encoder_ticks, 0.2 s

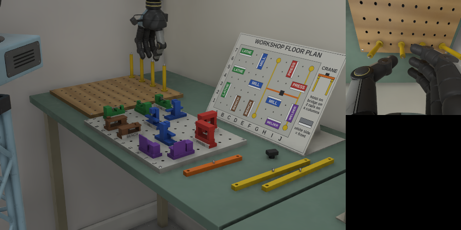R joints 27 60 26 72 -25 52 -51, 877 -165 132, 3 5 -100, 61 79 6, 23, tips 0 -24 176, 30 23 178, 0 22 178, -30 22 178. Torso joints 610. Camera -813 -743 539, 90 26 -35, 28 -96 0
2352,2733,2342,2868,1769,2637,1473,23,0,-24,176,30,23,178,0,22,178,-30,22,178,610

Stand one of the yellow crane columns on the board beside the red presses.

2351,2741,2339,2867,1767,2630,1473,23,0,-24,176,30,22,179,0,22,179,-30,22,178,609
